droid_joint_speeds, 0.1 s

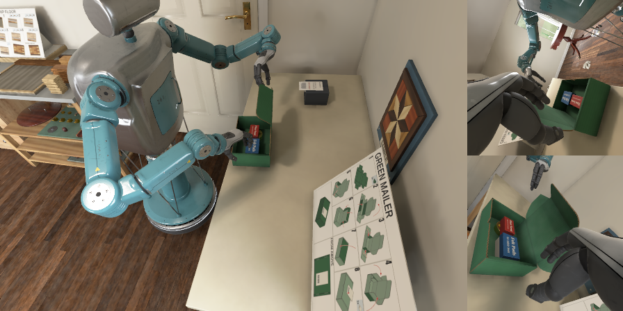R joints 53 62 -49 121 75 -45 -12, 490 -168 900, 22 19 -96, 49 83 28, 53, tips 15 14 125, 21 81 125, 4 83 125. L joints 48 33 -8 84 100 -101 -91, 517 224 929, 25 -48 -84, 39 85 -37, 46, tips 15 -16 125, 21 -78 125, 4 -78 126. Torso joints 240. Base. Camera 666 -751 1561, -22 63 -74, 97 23 -10

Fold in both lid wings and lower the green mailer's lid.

[-0.20, -0.12, 0.51, -0.84, 1.88, -0.54, -2.71, 0.50, 0.000, 0.000, 0.000, 0.000, 0.000, 0.000, 0.000, 0.000, 0.000, 0.03, -0.03, -0.02, -0.07, -0.03, 0.00, -0.03, 0.52, 0.000, 0.000, 0.000, 0.000, 0.000, 0.000, 0.000, 0.000, 0.000, 0.002, 0.000, 0.000, 0.00]
